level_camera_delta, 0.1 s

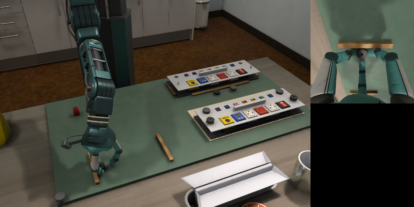R -167 678 577, 0 100 0, 16 0 99, 32, tips 0 -25 152, 21 12 152, -21 12 152. Base. Camera 1457, 0 61 79, 100 1 0

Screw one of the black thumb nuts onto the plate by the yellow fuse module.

R505499502500500500488t500506499i493496497m507496497 B500500500
